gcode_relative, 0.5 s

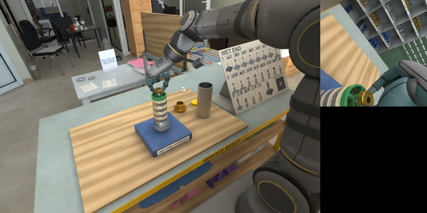R 459 69 1006, 25 -7 -97, 25 97 0, 13, tips 13 20 104, 13 54 105, 5 38 53. Base. Camera 7 295 1273, 74 -37 -56, -49 -87 -7

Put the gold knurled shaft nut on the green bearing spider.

G91 G1 X0.7 Y-0.2 Z-3.7 A0.0 B-0.1 C-4.0 S0.0
